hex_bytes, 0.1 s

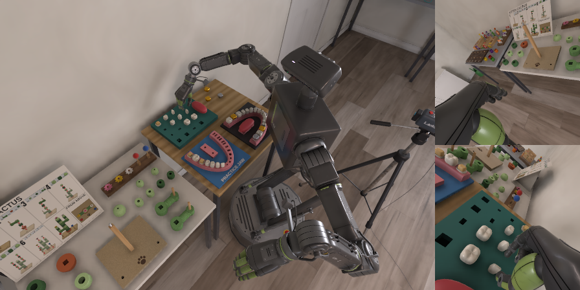R -171 1043 1071, 0 100 -1, -66 0 -75, 16, tips 15 26 124, 15 69 125, 6 44 74, -10 40 66, -22 40 59. L 122 796 186, 0 100 0, 98 0 18, 96, tips 15 12 123, 21 -106 124, 4 -106 125, -13 -107 122, -28 -104 102. Base. Camera 1124, 1 80 61, 100 -1 0

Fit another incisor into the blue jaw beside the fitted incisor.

8107EF87080180481CD8A7FE80E800800800800800800800800800800800800800800800800800800800000800800800800800800800800800800800800800800800800800800
